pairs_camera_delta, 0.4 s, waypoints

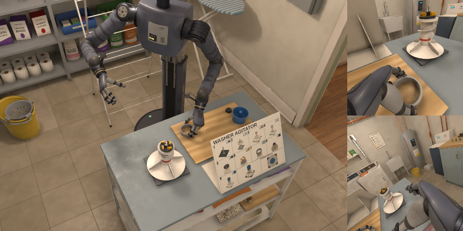R -286 -118 1689, 83 53 17, -30 70 -65, 96, tips 15 -12 123, 21 106 124, 4 106 125, -13 107 122, -28 104 102. L 82 82 1863, -51 67 55, -23 -72 66, 76, tips 15 0 125, 24 -92 125, 6 -92 125, -10 -40 64, -22 -40 58. Base. Camera 1455, 2 -68 -73

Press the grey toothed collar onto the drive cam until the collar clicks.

L: position x=-8 y=-26 z=-55 rotation rx=-0.1 ry=+0.7 rz=+0.8 grip=-16 thumb thumb_x=+2 thumb_y=-44 thumb_z=-6 index index_x=-2 index_y=+24 index_z=-1 middle middle_x=+0 middle_y=+22 middle_z=-3 ring ring_x=+0 ring_y=+0 ring_z=-3 little little_x=+1 little_y=+0 little_z=-3 | base forward=+0 left=+0 turn_left=+0.0
